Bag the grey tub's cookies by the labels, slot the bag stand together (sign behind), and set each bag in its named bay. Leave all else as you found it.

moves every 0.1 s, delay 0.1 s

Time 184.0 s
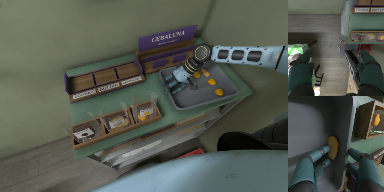C558 R533635343452587487419450470031t519477631i519524631m481523631r481477631e609556301 L404553270500600500594500534112t519566631i519434631m481434631r481566631e380533206 E480557

Rt500505500m500495500r500505500
Rt500501499i500496499m500497499r500502499
Rt500502499i500492498m500494498r500505498
Rt500502499
Rt500503499i500493498m500494498r500505499
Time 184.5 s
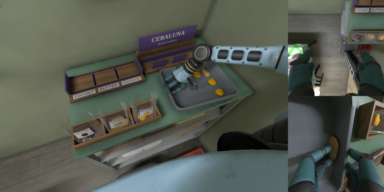C558 R533635343452587487419450470021t519482630i519520630m481518630r481484630e609556301 L404553270500600500594500534112t519566631i519434631m481434631r481566631e380533206 E480557

Rt500503499i500495499
Rr500502500
Rt500503499
Rr500499500
Rr500500499
R500500499501500499500i500498500m500498500r500501500
R497502498504501494500t500501500i500499500m500499500r500501500e497494505
R495503496508501487500t500499500i500501500m500501500r500499500
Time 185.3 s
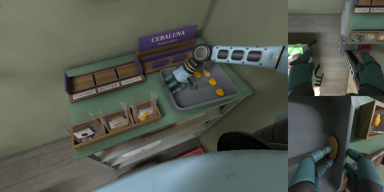C558 R533636343454588488418452469019t519483630i519518630m481516630r481486629e608556301 L404553270500600500594500534112t519566631i519434631m481434631r481566631e380533206 E480557

R493505495510501482500r500499500
R492505495510501479500
R493504497510501479500i500499500
R493503497509500480500i500499500
R495500498506500487500r500499501
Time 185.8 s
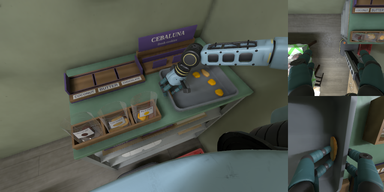C557 R531637342477597500409478466020t519483630i519518630m481517630r481486629e604553305 L404553270500600500594500534112t519566631i519434631m481434631r481566631e380533206 E480557

R496496498503500495500
R498492498502501504500r500499501
R499488498502501509500
R499486497501501511500
R498486498499501511500
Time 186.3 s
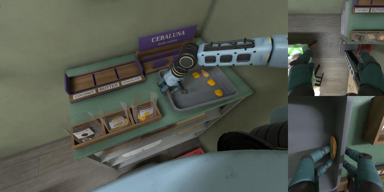C558 R529634341477597505408480465020t519481630i519518630m481517630r481485630e605552305 L404553270500600500594500534112t519566631i519434631m481434631r481566631e380533206 E480557

R498486498497500511500
R497487498496500511500
R497487498497500509500r500501499
R497488498498500507500t500498501i500497501m500498501r500503501
R497490498498500505500
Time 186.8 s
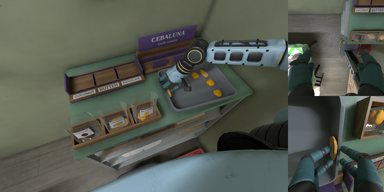C558 R528629341465594502411468467021t519481630i519518630m481517630r481485630e608553301 L404553270500600500594500534112t519566631i519434631m481434631r481566631e380533206 E480557

R496493498499500503500i500496501m500497501
R496496498i500495500m500496500r500504500
R496498497i500495500m500496500r500505500
Ri500494500m500496500r500505500
R498499498i500495500m500496500r500505500
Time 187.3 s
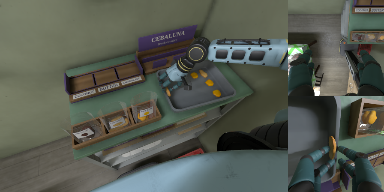C558 R526627340462592501413464467016t519479631i519511631m481511631r481491631e609553300 L404553270500600500594500534112t519566631i519434631m481434631r481566631e380533206 E480557

R498499498i500495500m500496500r500505500
Ri500495500m500496500
R499498499501500498500m500496500r500502500
R499497499501500496500t500501499i500499499m500499499
R499494499502500494500t500505498i500495497m500495497r500507497
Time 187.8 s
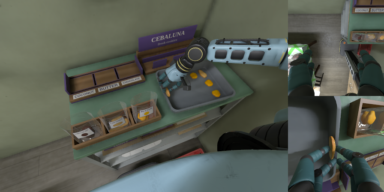C558 R526627340463593501412466467010t519479631i519505631m481508631r481494632e608552301 L404553270500600500594500534112t519566631i519434631m481434631r481566631e380533206 E480557

R499492498503500492500t500508498i500490495m500490495r500511494
R498489498503500492500t500509497i500488494m500488494r500513493
R499487498503500492500t500508498
R499490499502500494500r500512494
Rm500488495
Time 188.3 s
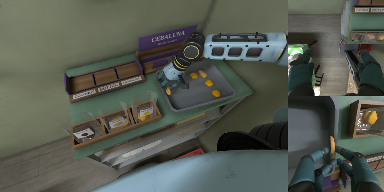C558 R526623340473596505409477466006t519481630i519503630m481507630r481496631e606550303 L404553270500600500594500534112t519566631i519434631m481434631r481566631e380533206 E480557

R500498499i500490495
hold
hold
R500487499
R498474498500502500500e501490498
R494458495501506499500
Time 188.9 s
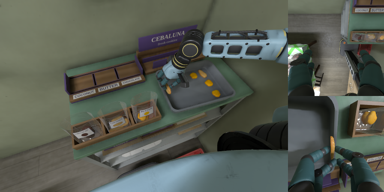C558 R525619340475597505409478466006t519481630i519503630m481507630r481496631e606549303 L404553270500600500594500534112t519566631i519434631m481434631r481566631e380533206 E480557

R489450491500511498500
R484447486500516497500
R479450483500520496500
R476458481500523496500
R475467481500524496500
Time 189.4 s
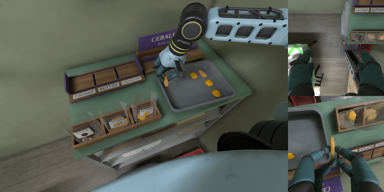C557 R519599335480597511403482487006t519481630i519503630m481507630r481496631e602541306 L404552270500600500594500534112t519566631i519434631m481434631r481566631e380533206 E480557

R475476480500524496500
R476482480500524496500e468475516
R476487480500524496500
R475491479500524496500
R475494479500524496500
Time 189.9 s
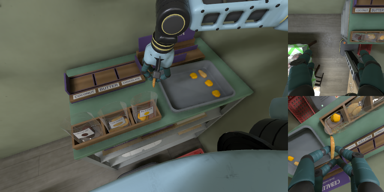C558 R509592327491598516403488521006t519481630i519503630m481507630r481496631e589532312 L404553270500600500594500534112t519566631i519434631m481434631r481566631e380533206 E480557

R475496480501524496500
R475498480501524496500
R475499480500524496500
R475499479500524496500e455484505
R476500479500523496500e455485502
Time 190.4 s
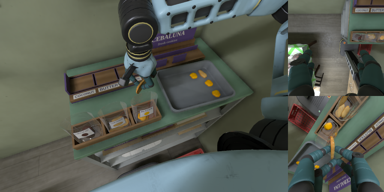C558 R498591320504598517415494553006t519481630i519503630m481507630r481496631e572525317 L404553270500600500594500534112t519566631i519434631m481434631r481566631e381533206 E480557

R476500479501523497500
R475500480501524497500i500491496
R475500480500524497500
R476500480500524496500
R476501480500524496500
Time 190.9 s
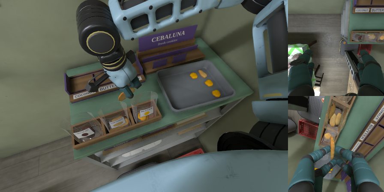C557 R489591312514598515435498576006t519482630i519504630m481507630r481496631e557521317 L404553270500600500594500534112t519566631i519434631m481434631r481566631e381533206 E480557

R477503480500523496500
R478512482500522497500
R481520484500519497500e465506495
R487526489500513498500
R494526494
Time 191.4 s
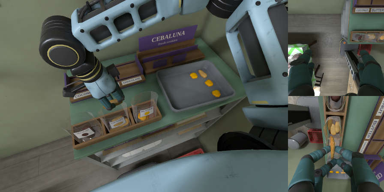C557 R479597304525596509463501593006t519482630i519504630m481507630r481496631e538522314 L404553270500600500594500534112t519566631i519434631m481434631r481566631e381533206 E480557

R499518497
R502509499
R502502499501500501500
hold
hold
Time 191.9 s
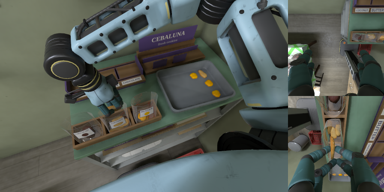C558 R479601304525597509465500594006t519482630i519504630m481507630r481496631e536524315 L404553270500600500594500534112t519566631i519434631m481434631r481566631e381533206 E480557

hold
R501500500t500504499i500495498m500494498r500506497
Rt500501500i500501500m500501500r500501500
Rt500498500i500502500m500502500r500498500
Rt500496500i500504500m500504500r500496500
Rt500489500i500516500m500514500r500484500
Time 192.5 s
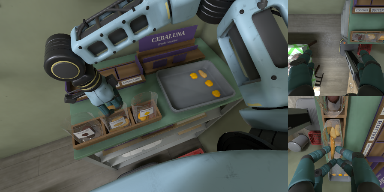C558 R478601304524597509465500594010t519480631i519506631m481509631r481494631e536524315 L404553270500600500594500534112t519566631i519434631m481434631r481566631e381533206 E480557

Ri500519500m500515500r500482500
Rt500496500i500515500r500485500
Rt500503500i500508500
Rr500496500
hold
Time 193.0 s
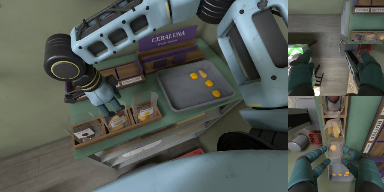C557 R478601304524597509465500594035t519473631i519524631m481524631r481476631e536524315 L404553270500600500594500534112t519566631i519434631m481434631r481566631e381533206 E480557

hold
hold
R505489501
R510480505
R522479513
R535485523500500499500t500494500i500507500m500507500r500494500
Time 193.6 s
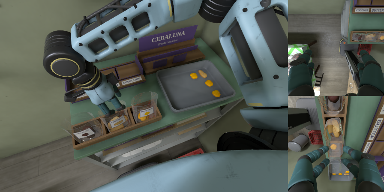C557 R480599304524597509465500594033t519475631i519524631m481525631r481475631e538523315 L404553270500600500594500534112t519566631i519434631m481434631r481566631e381533206 E480557

R548493531500500498500t500492500i500509500m500509500r500491500e546496506
R555497536e551499505
R558498538501500498500e554500502
R559499538501500498500e555503500
R559500538501499497500e554505497
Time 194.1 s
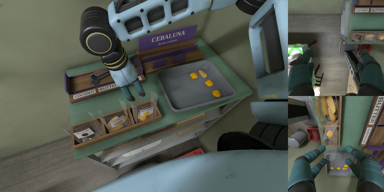C558 R497595317525596509465500594049t519467631i519532631m481533631r481467631e557521317 L404553270500600500594500534112t519566631i519434631m481434631r481566631e381533206 E480557

R560501538501499497500e552508495
R559504538e550511493
R559508538501500497500e547515492
R558514538e542517491
R558518538501500497500
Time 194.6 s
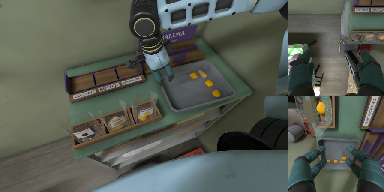C558 R523596334528595510464501593050t519467631i519533631m481533631r481467631e582526314 L404553270500600500594500534112t519566631i519434631m481434631r481566631e381533206 E480557

R556522537e537526491
R555526536502499498500e533530492
R554530535502500498500e531534492
R553532535502500497500e526532492
R553533534e523531491
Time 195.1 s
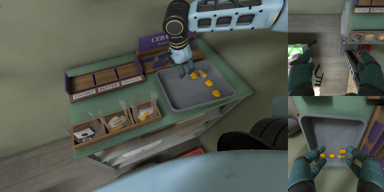C558 R545606349530595511464501593050t519467631i519533631m481533631r481466631e596538310 L404553270500600500594500534112t519566631i519434631m481434631r481566631e380533206 E480557

R552533533502499497500e517525492
R549531531e513519493
R544528529e509515495
R537524524e506514497
R530519519501500498500e504512498
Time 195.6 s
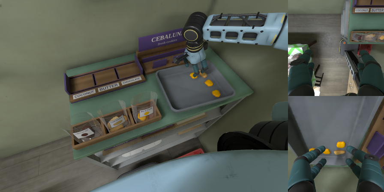C558 R565619362532594512464501593050t519467631i519533631m481533631r481466631e602546307 L404553270500600500594500534112t519566631i519434631m481434631r481566631e380533206 E480557

R519512512e502509499
hold
hold
hold
hold
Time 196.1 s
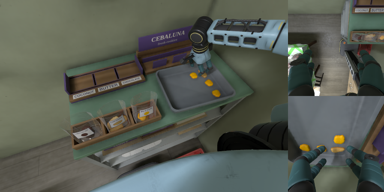C558 R571623367534593513464501593050t519467631i519533631m481533631r481466631e603548306 L404552270500600500594500534112t519566631i519434631m481434631r481566631e380533206 E480557

hold
R506508501500501500500t500496500i500504500m500504500r500496500
R511517503500502500500
R513526503501503501500m500503500r500497500
R511528502501503501500
R507526500
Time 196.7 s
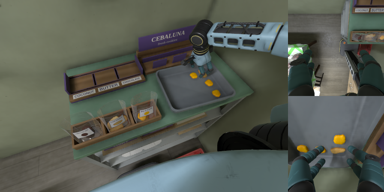C558 R574629368534593512466500594057t519463631i519536631m481537631r481463631e602550307 L404552270500600500594500534112t519566631i519434631m481434631r481566631e380533206 E480557

R503522499
R501514499
hold
hold
Rt500506500i500494500m500494500r500506500
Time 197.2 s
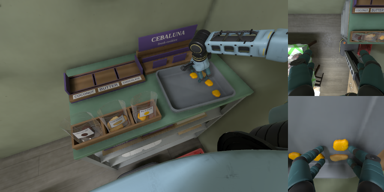C558 R575636368533593512467500594057t519463631i519537631m481537631r481463631e601552308 L404552270500600500594500534112t519566631i519434631m481434631r481566631e380533206 E480557

R500500499t500502500i500497500m500497500r500503500
Rt500503500i500495500m500495500r500505500
R500500499t500505500i500495500m500495500r500505500
Rm500495500r500505500
Rt500505500i500495500m500495500r500505500
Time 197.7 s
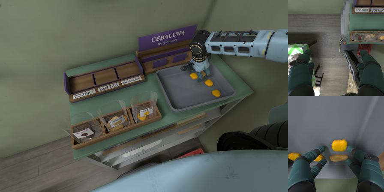C558 R575636368533594512467500594046t519469631i519531631m481531631r481469631e601552308 L404552270500600500594500534112t519566631i519434631m481434631r481566631e380533206 E480557

Rt500502500
Rt500503499i500495499m500495499r500505499
Rt500502500i500498500m500497500r500503500
R500501499t500503499i500496499m500496499r500504499
R500502499t500501500i500499500m500498500r500502500
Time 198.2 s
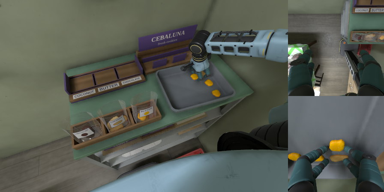C558 R575636368533594512467500594036t519473630i519526630m481526631r481474631e601552308 L404552270500600500594500534112t519566631i519434631m481434631r481566631e380533206 E480557

Rt500502500i500496500m500497500r500504500
Rt500509501i500491501m500497501r500504501
Ri500495501m500496501r500504501
Rt500499500i500501500m500496500r500505500
Rm500495500r500505500
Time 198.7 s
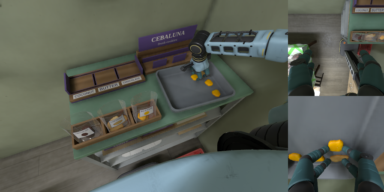C557 R575636368533594512467500594028t519478632i519522632m481521631r481480631e601552309 L404552270500600500594500534112t519566631i519434631m481434631r481566631e381533207 E480557

Rt500504499i500494499m500497499r500504499
Rt500506500i500494499m500497499
Rr500502499
R501500499t500505499
R501499500
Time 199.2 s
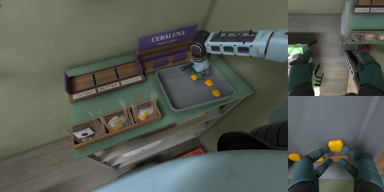C557 R575636368533594512467500594028t518478631i519522631m481517630r481484631e601552308 L404552270500600500594500534112t519566631i519434631m481434631r481566631e381533207 E480557

R501496500
R501492500
R501486499
R500484499
R500487499
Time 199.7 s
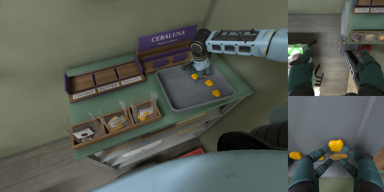C558 R575633368533594512467500594028t518478631i519522631m481516630r481485630e602551307 L404552269500600500594500534112t519566631i519434631m481434631r481566631e380533206 E480557

hold
R500497499
hold
hold
hold
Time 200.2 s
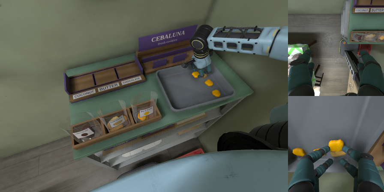C558 R575631368533594512467500594028t518478631i519522631m481516630r481485630e603551307 L404552270500600500594500534112t519566631i519434631m481434631r481566631e380533206 E480557

hold
R500488499
R500475499500499500500
R496459496499497500500e506487493
R491451492498494500500
R481450486497488501500
R472455480496483501500
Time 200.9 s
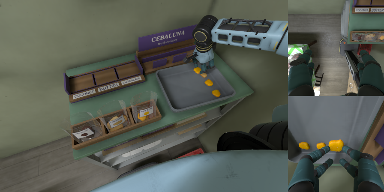C558 R574620367533594513464500593028t518478631i519522631m481516630r481485630e604548305 L404552269500600500594500534112t519566631i519434631m481434631r481566631e380533206 E480557

R466464476495480502500
R464473475494478502500
R464479474494477502500
R463482474494477503500
R463483474494477503500
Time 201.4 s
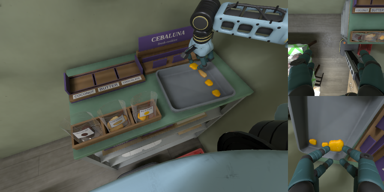C558 R561606359527595515440504580028t518479631i519522631m481516630r481485630e606545303 L404552270500600500594500534112t519566631i519434631m481434631r481566631e380533206 E480557

R462483474494477503500
R462483474494477503500e491489507
R463483474494477503500e489488508
R463484474494477503500e487487509
R463485473494477503500
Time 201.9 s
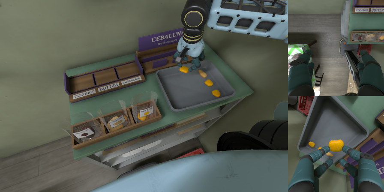C558 R545599348518597515418507556028t518479631i519522631m481516630r481485630e603542305 L404553270500600500594500534112t519566631i519434631m481434631r481566631e380533206 E480557

R463485473494477503500
R463486473494477503500
R463488473494476503500
R463490473494476503500
R463492473494477503500
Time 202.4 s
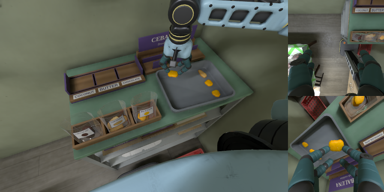C558 R528593337510599511403507522028t518479631i519522631m481516630r481485630e596537310 L404553270500600500594500534112t519566631i519434631m481434631r481566631e380533206 E480557

R462494472494477503500e476490512
R462497471494477503500e475491512
R463500471494477503500e473492512
R463502471494477503500
R464505471495478503500
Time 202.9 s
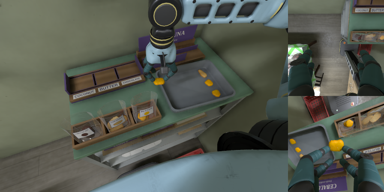C558 R514591327504600506400505492028t518479631i519522631m481516630r481485630e588534314 L404553270500600500594500534112t519566631i519434631m481434631r481566631e381533206 E480557

R468514474495480503500
R474523479496484502500
R484528486497489502500
R492526493
R498518497
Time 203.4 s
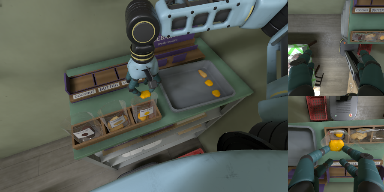C558 R501599317501600500406501466028t518479631i519522631m481516630r481485630e577536320 L404553270500600500594500534112t519566631i519434631m481434631r481566631e381533206 E480557

hold
R502503499
hold
hold
Ri499494499
